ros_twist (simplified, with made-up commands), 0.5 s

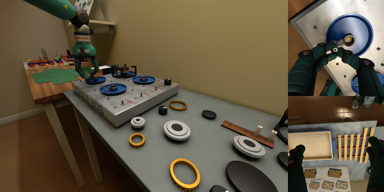R 238 -435 274, 0 0 -100, 0 100 0, 126, tips 0 -75 146, 12 74 147, -12 74 147. L 359 626 87, -3 5 -100, 87 -50 -5, 0, tips 0 10 146, 12 -9 147, -12 -5 145. Base. Head 45 26. Camera 173 65 242, 63 64 -44, 71 -71 0

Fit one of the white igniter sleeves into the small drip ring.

right_twist: {linear: {x: 0.000, y: 0.000, z: 0.000}, angular: {x: 0.00, y: 0.00, z: 0.00}}
right_gripper: {position: 0.126}
right_thumb: {thumb_x: 0.000, thumb_y: 0.000, thumb_z: 0.000}
right_index: {index_x: 0.000, index_y: 0.000, index_z: 0.000}
right_middle: {middle_x: 0.000, middle_y: 0.000, middle_z: 0.000}
left_twist: {linear: {x: 0.000, y: 0.000, z: -0.001}, angular: {x: 0.00, y: 0.00, z: 0.00}}
left_gripper: {position: 0.007}
left_thumb: {thumb_x: 0.000, thumb_y: 0.016, thumb_z: 0.001}
left_index: {index_x: 0.000, index_y: -0.021, index_z: 0.004}
left_middle: {middle_x: 0.000, middle_y: -0.009, middle_z: 0.000}
cmd_vel: {linear: {x: 0.000, y: 0.000}, angular: {z: 0.000}}
head: {pan: 0.00, tilt: 0.00}
